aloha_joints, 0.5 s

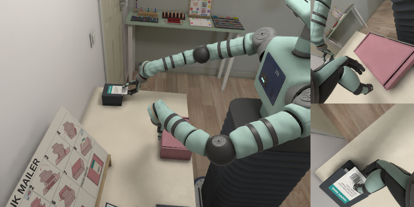R joints 56 32 -52 35 75 -46 -162, 697 -315 81, 94 9 -34, -34 -1 -94, 16, tips 13 23 105, 18 53 105, 3 52 105. L joints 65 32 -69 75 110 -73 -26, 486 50 117, 1 19 -98, 6 98 19, 39, tips 13 -14 104, 17 -65 105, 3 -65 105. Torso joints 340. Base. Camera 521 780 907, 0 -77 -64, -100 -5 6
[1.133, 0.565, -1.198, 1.307, 1.919, -1.272, -0.449, 0.48, 0.013, -0.014, 0.104, 0.017, -0.065, 0.105, 0.003, -0.065, 0.105, 0.983, 0.560, -0.904, 0.619, 1.313, -0.796, -2.819, 0.20, 0.013, 0.023, 0.105, 0.018, 0.053, 0.105, 0.003, 0.052, 0.105, 0.340, 0.000, 0.000, 0.000]

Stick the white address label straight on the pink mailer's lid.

[1.133, 0.565, -1.198, 1.308, 1.919, -1.272, -0.449, 0.49, 0.013, -0.014, 0.104, 0.017, -0.065, 0.105, 0.003, -0.066, 0.105, 0.983, 0.569, -0.905, 0.637, 1.309, -0.807, -2.803, 0.00, 0.013, 0.032, 0.105, 0.018, 0.042, 0.106, 0.003, 0.043, 0.105, 0.340, 0.000, 0.000, 0.000]
